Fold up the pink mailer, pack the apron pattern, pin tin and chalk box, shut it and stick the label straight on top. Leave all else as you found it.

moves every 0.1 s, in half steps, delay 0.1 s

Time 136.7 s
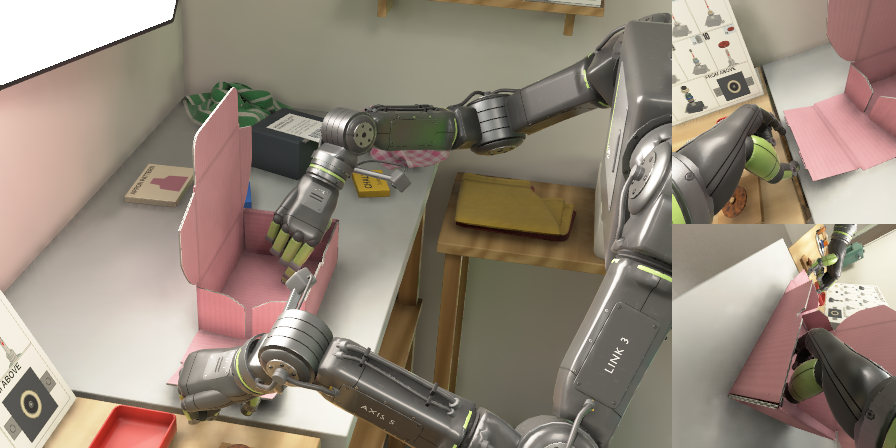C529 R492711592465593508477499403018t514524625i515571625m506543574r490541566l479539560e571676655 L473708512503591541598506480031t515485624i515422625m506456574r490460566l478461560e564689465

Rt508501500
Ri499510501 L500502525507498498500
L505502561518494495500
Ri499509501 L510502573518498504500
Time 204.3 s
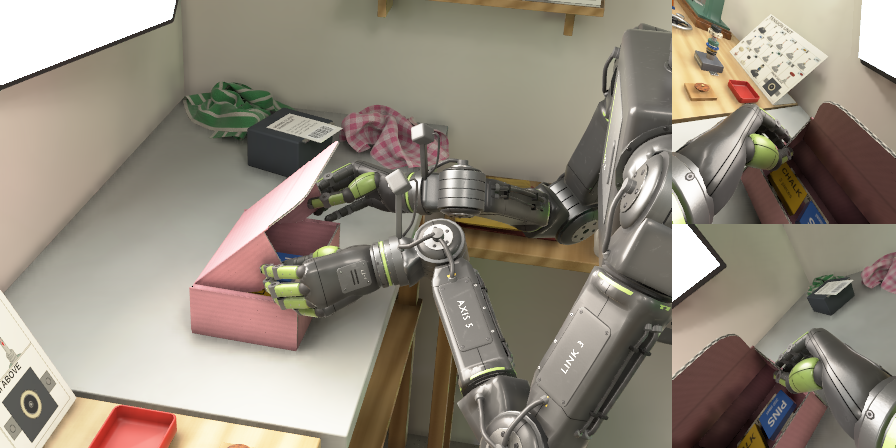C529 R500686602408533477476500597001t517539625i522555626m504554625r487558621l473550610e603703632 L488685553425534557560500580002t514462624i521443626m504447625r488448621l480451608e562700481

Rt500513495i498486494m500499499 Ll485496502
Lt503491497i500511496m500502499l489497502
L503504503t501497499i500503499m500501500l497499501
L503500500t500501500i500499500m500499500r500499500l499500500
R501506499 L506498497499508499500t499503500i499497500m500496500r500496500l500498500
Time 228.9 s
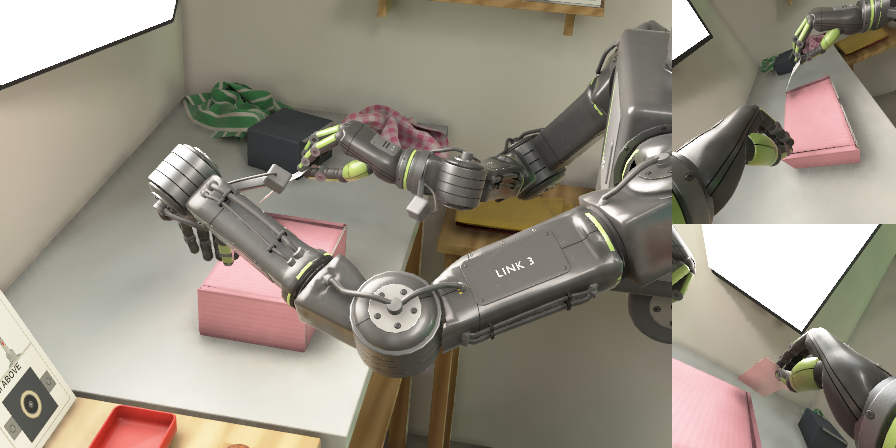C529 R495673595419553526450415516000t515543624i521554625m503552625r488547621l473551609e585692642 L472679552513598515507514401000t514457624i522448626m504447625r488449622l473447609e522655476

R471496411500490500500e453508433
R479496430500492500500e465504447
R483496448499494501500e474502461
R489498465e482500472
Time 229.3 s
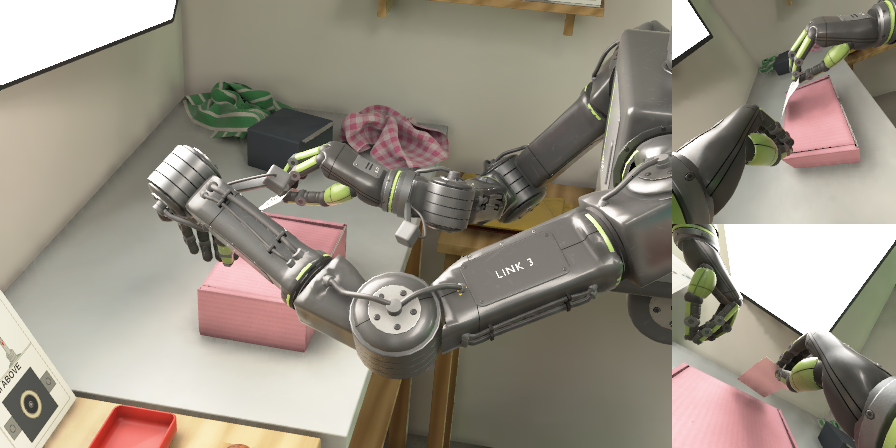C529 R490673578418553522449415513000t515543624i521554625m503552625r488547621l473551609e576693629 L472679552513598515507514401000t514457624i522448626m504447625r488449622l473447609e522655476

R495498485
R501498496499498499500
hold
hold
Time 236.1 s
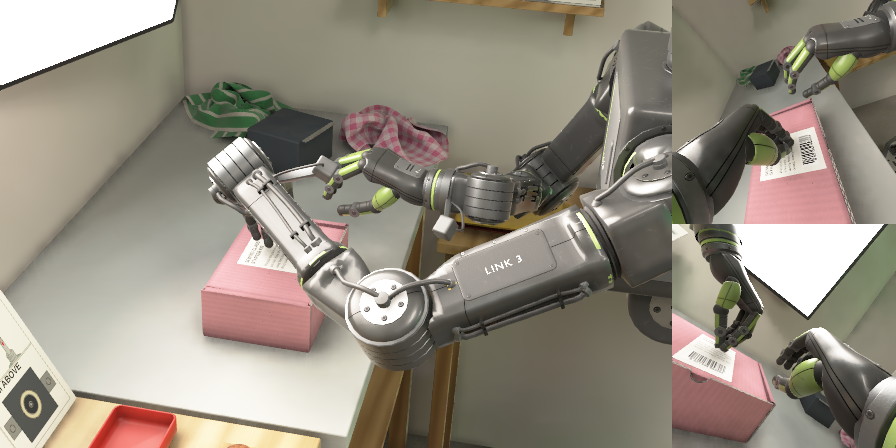C529 R508683601431566529439425524017t515531625i521563626m504563625r487562622l472565609e594694645 L492690578519597513498514401000t514455624i522447626m504448625r488449622l473447609e523663488

R497492581493512490500 L503524500i499504499
R498492562494510492500 L501516499
R501494528 L501516496i500503499
L503504494m500498501
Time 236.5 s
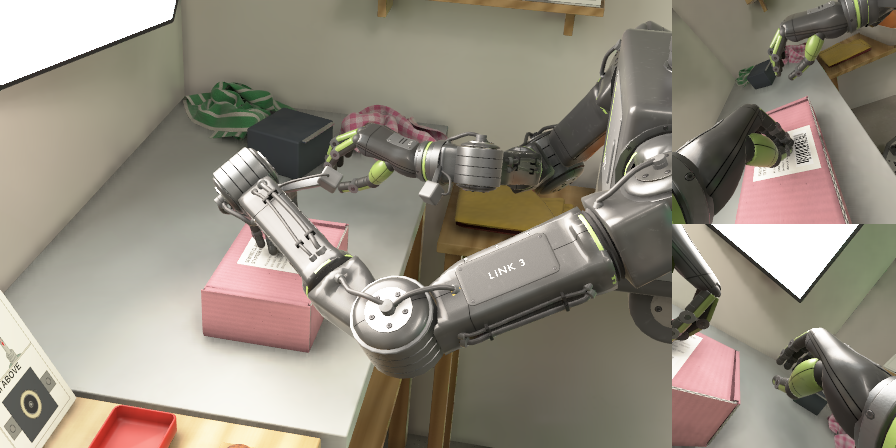C529 R508682614436571530436430531017t515531625i521563626m504563625r487562622l472565609e596690651 L492692578518597514497515401000t514457624i522448626m504450624r488451620l473447609e524664488

L506484494
L521474493
L544476489
L548498488
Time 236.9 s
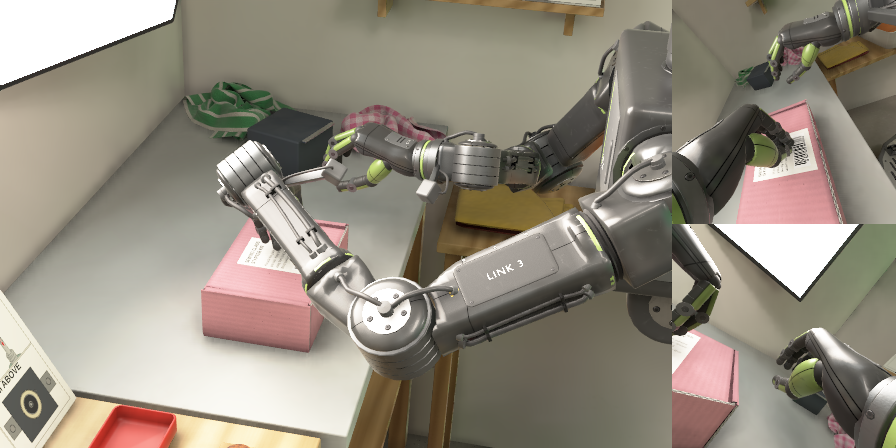C529 R508682613437571530436430531017t515531625i521563626m504563625r487562622l472565609e596690651 L497689577519597513498514401000t514457624i522448626m504448625r488449622l473447609e524664485

L531518494
L513526498
L504522499
L501514499
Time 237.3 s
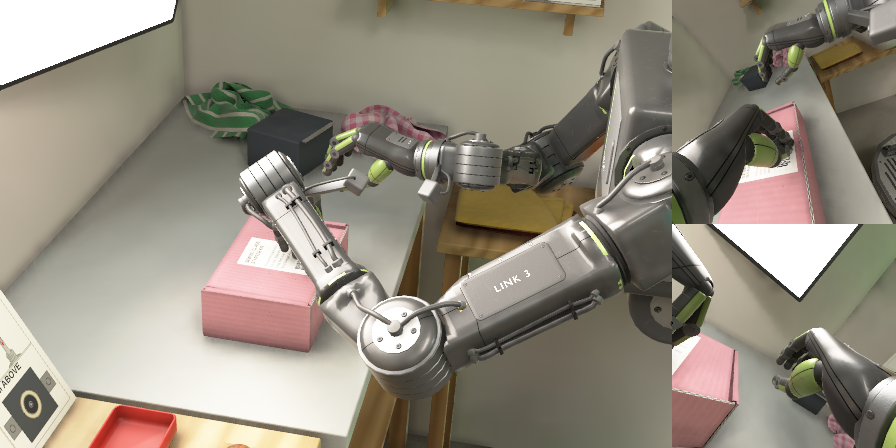C529 R508682613436571530436430531017t515531625i521563626m504563625r487562622l472565609e596690651 L501692576519597514498514401000t514457624i522448626m504448625r488450621l473447609e526667483

L501514496
hold
hold
L494470486499492499500t500499500i500501500m500498501r500497501l500499500
L485430472497482500500t500508500i501493500m500492501r499492501l499493501
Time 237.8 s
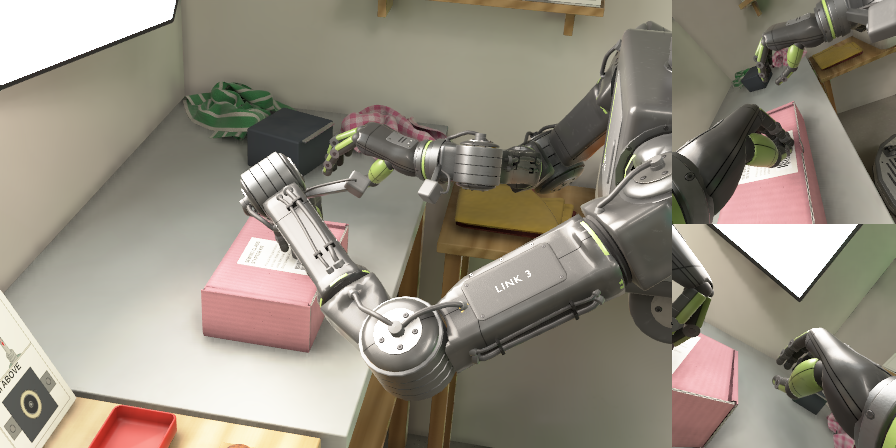C529 R508682613436571530436430531017t515531625i521563626m504563625r487562622l472565609e596691651 L501692576518597514498514401000t514457624i522448626m504448625r488450621l473447609e526666482

L471426444500478503500t500517501i501485501m500489501r500483501l499487500
L459454416500478503500t501519500i500487499m500487500r500487500l500488500
L449470403500478503500t500513500i499488499m500490500r501491500e513476432
R501498499 L447476402500480503500r500495500l501493500
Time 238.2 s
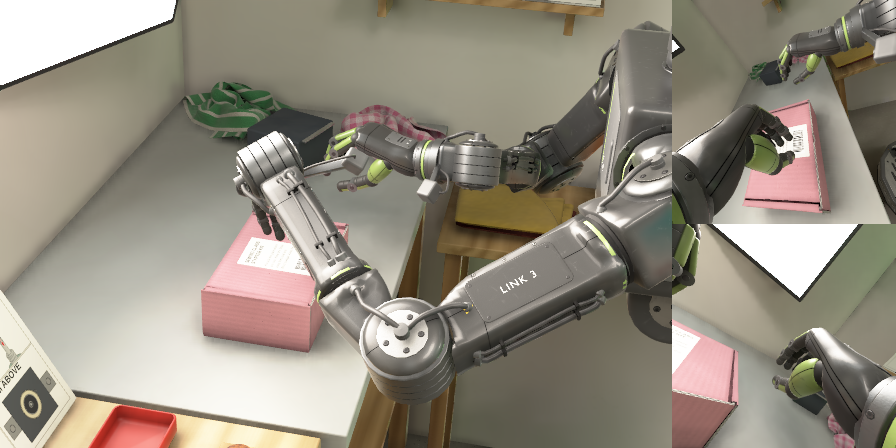C529 R508682613436571530436430531017t515531625i521563626m504563625r487562622l472565609e596691651 L493680562514598516514514402023t515473624i523435626m504435625r488434622l472434610e527660469

L447478402499480504500t500501500i499496500m500497500
L452480409497480503500i499500500
L471486444499488501500
hold
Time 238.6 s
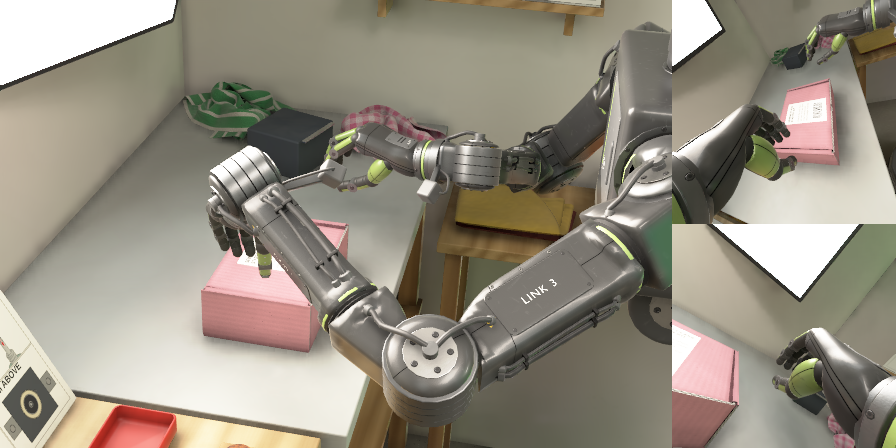C529 R508682613436571530436430531017t515531625i521563626m504563625r487562622l472565609e596691651 L481676542510598517528514405031t514476624i521431625m504431625r487431622l473429610e530657459

L501498501
hold
hold
hold
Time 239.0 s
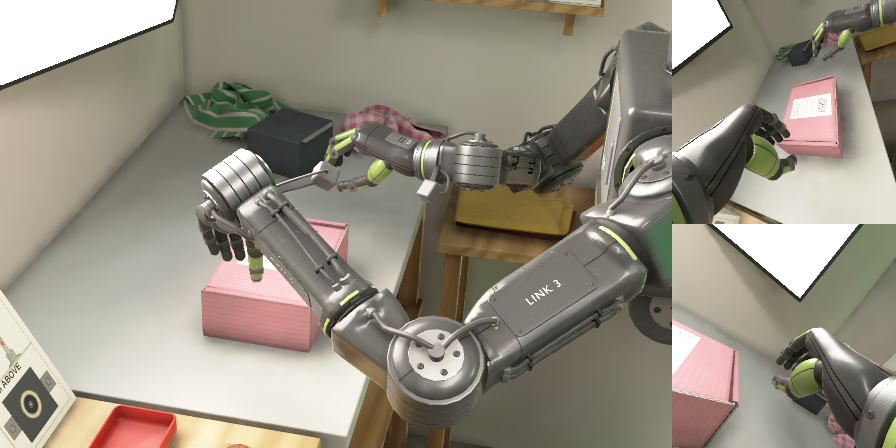C529 R508682613436571530436430531017t515531625i521563626m504563625r487562622l472565609e596691651 L481676542510598517528514405030t514476624i521431625m504431625r487430622l473428610e530657459

L504498501
L504498504
hold
hold
hold
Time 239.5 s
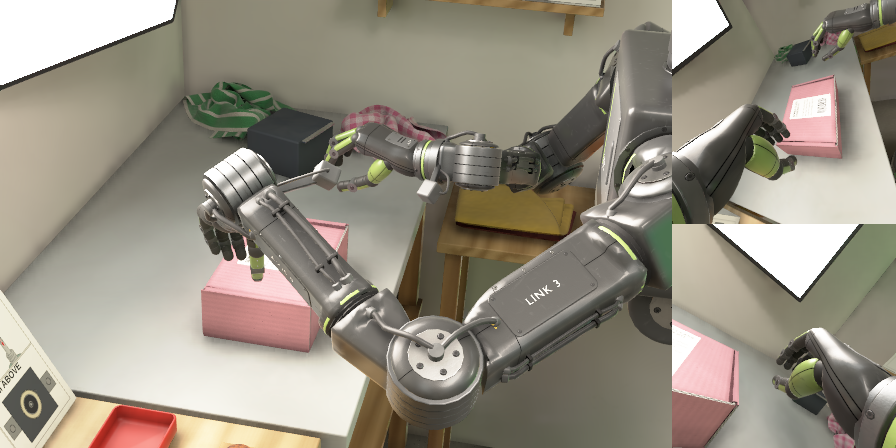C529 R508682613436571530436430531017t515531625i521563626m504563625r487562622l472565609e596691651 L481676542510598517528514405030t514476624i521431625m504431625r487430622l473428610e530657459

hold
hold
hold
hold
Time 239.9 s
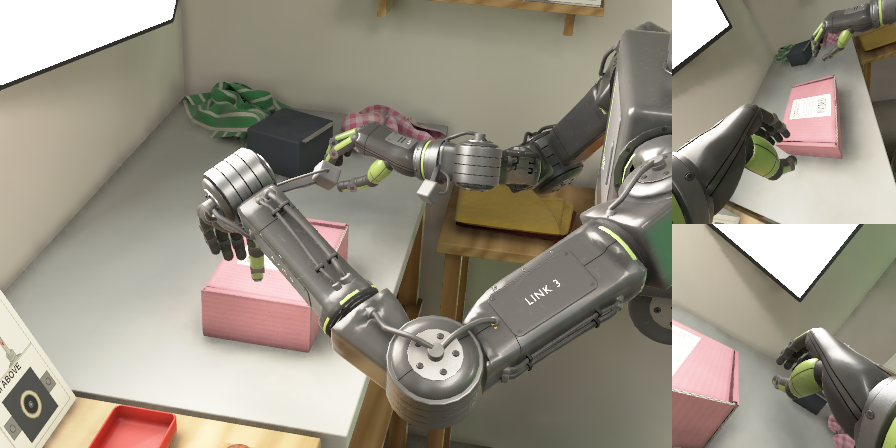C529 R508682613436571530436430531017t515531625i521563626m504563625r487562622l472565609e596691651 L481676542510598517528514405030t514476624i521431625m504431625r487430622l473428610e530657459

hold
hold
hold
hold
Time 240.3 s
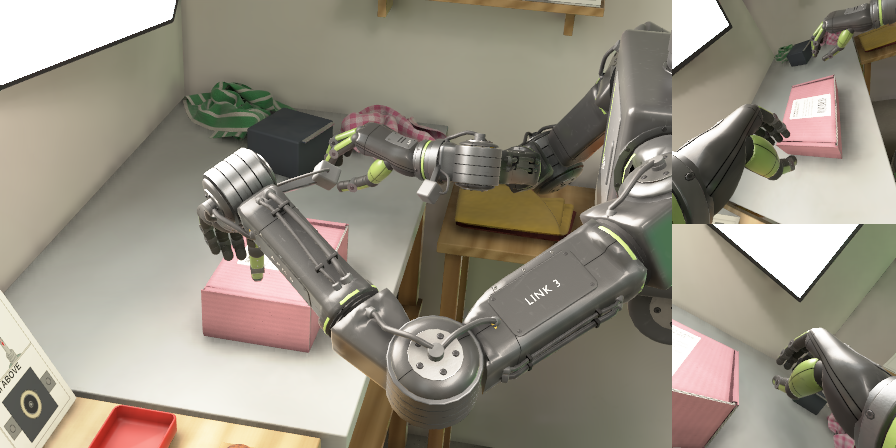C529 R508682613436571530436430531017t515531625i521563626m504563625r487562622l472565609e596691651 L481676542510598517528514405030t514476624i521431625m504431625r487430622l473428610e530657459

done
